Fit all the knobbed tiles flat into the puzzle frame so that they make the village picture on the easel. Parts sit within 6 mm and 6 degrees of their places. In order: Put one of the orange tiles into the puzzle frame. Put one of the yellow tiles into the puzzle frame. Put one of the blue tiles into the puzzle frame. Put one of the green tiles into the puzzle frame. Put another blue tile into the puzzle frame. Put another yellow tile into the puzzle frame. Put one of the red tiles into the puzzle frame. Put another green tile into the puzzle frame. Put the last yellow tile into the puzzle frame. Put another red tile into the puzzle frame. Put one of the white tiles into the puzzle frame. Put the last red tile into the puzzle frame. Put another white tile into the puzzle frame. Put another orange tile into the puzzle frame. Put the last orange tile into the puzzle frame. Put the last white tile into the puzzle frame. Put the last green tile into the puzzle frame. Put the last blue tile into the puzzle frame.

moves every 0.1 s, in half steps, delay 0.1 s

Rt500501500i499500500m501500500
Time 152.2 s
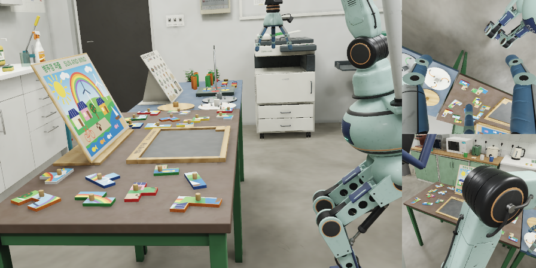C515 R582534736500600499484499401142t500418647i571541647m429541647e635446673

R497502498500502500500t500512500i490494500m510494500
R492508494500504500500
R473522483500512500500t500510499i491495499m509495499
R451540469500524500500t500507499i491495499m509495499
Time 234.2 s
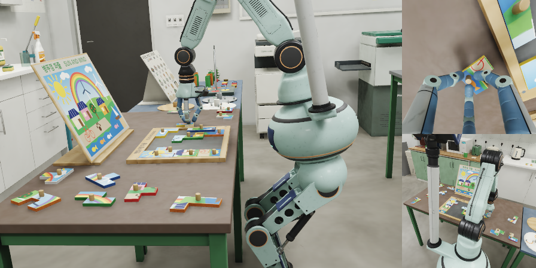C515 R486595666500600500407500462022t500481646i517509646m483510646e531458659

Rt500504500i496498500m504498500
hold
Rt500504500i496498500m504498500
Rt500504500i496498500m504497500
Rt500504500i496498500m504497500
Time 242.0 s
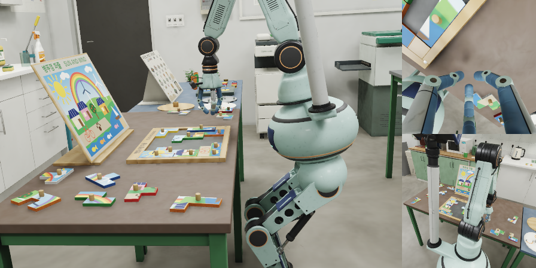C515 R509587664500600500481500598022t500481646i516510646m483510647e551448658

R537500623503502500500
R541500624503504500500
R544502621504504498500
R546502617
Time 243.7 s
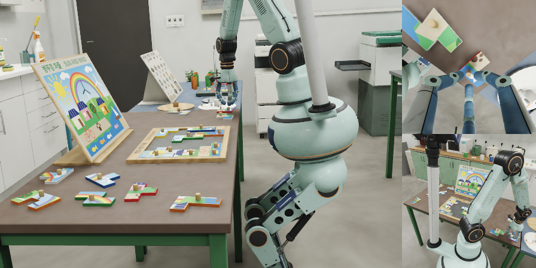C515 R528590720500600500487500599022t500481646i516510646m483510647e548453680

R500520497
R500518497
R498514499
R500508500
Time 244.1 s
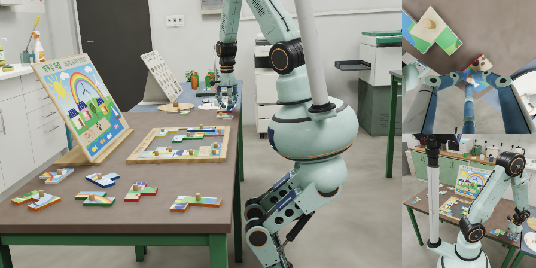C515 R528594720500600500487500599022t500481646i516510646m483510647e546455682

hold
hold
hold
Rt500505500i497498500m505497500
hold
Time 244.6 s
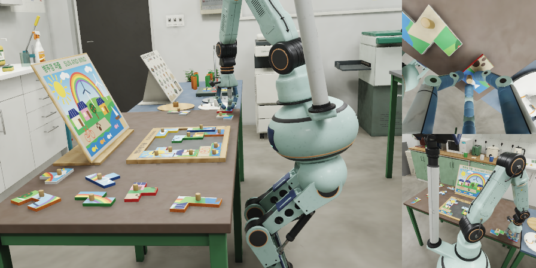C515 R528595720500600500487500599022t500481646i516510646m483510647e546456683

Rt500505500i497498500m505497499
Rt500505500i496498500m505497499
Rt500505500i497498500m505497500
Rt500505500i496498500
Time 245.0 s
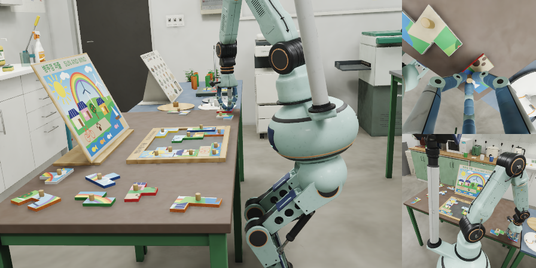C515 R528595720500600500487500599010t500487647i512508646m489506647e546456683

Rt500503498i496498498m504498498
Rt500509495i489493493m511493492
Rt500514491i482489487m518489486
Rt500515491i481489487m519489486
R500496500
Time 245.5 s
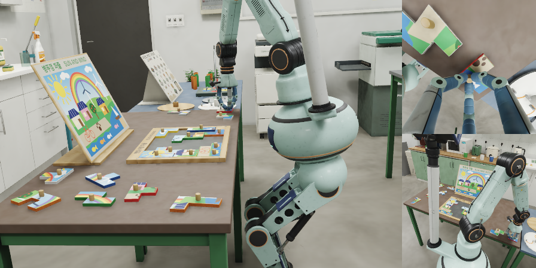C515 R528595720500600500487500599007t500489646i511507646m491505646e546456683

R500490500m518490488
R500474500i482489488
R498456499
R494452491
